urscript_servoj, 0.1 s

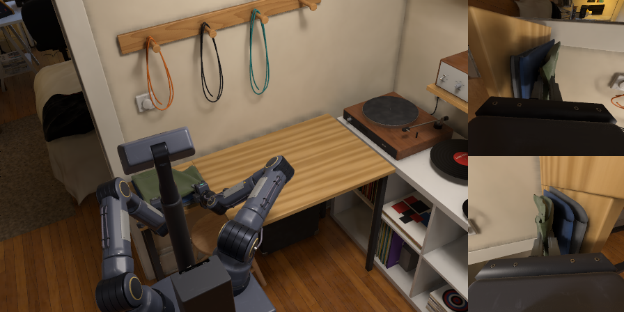R joints 52 68 41 112 162 50 34, 604 -244 842, 96 10 -27, -27 -3 -96, 8. L joints -24 75 4 95 27 -66 61, 614 -59 841, 96 -11 -27, 27 -3 96, 10. Torso joints 500. Base. Camera -846 162 2173, 72 -31 -62, -45 -89 -9
servoj([0.9105, 1.1803, 0.7239, 1.9510, 2.8200, 0.8694, 0.5919]) # right
rq_move(236) # right
servoj([-0.4157, 1.3107, 0.0632, 1.6627, 0.4677, -1.1490, 1.0732]) # left
rq_move(231) # left
set_torso([0.500])
set_base([0.000, 0.000, 0.0000])

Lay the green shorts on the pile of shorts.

servoj([0.9143, 1.1804, 0.7219, 1.9571, 2.8178, 0.8733, 0.5917]) # right
rq_move(254) # right
servoj([-0.4143, 1.3098, 0.0627, 1.6689, 0.4668, -1.1518, 1.0754]) # left
rq_move(254) # left
